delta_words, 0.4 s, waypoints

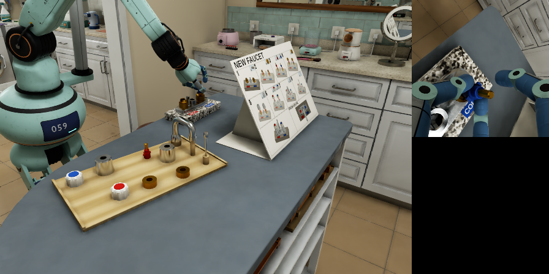R -20 354 1149, 43 70 57, 90 -30 -31, 26, tips 0 -17 147, 24 14 146, -15 9 147. Camera 1292, 0 45 89, 100 0 0

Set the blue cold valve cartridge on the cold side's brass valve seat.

R down 6 tipaway 0 close 4t500501500i500500500m499499500
